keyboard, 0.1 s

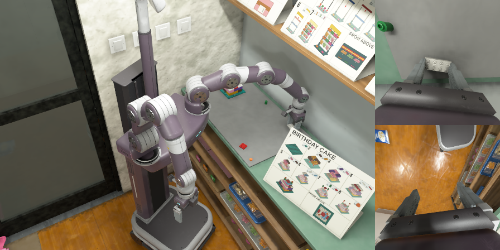R -25 1265 787, 0 100 0, 60 0 80, 94. L 556 1384 1381, 0 100 0, -28 0 96, 58. Base. Camera 2231, -1 70 71, 100 2 0

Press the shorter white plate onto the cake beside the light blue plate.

L> x12
